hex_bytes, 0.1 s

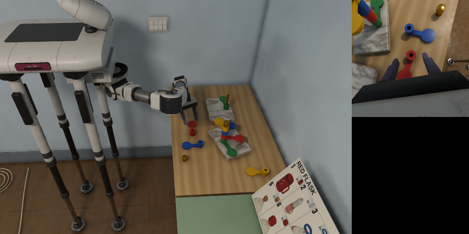R 89 1036 1166, 27 83 -49, -87 0 -49, 62. Base. Camera 1124, 0 65 76, 100 0 0

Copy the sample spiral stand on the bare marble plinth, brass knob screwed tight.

7D97FD8B58008008006F7800800800
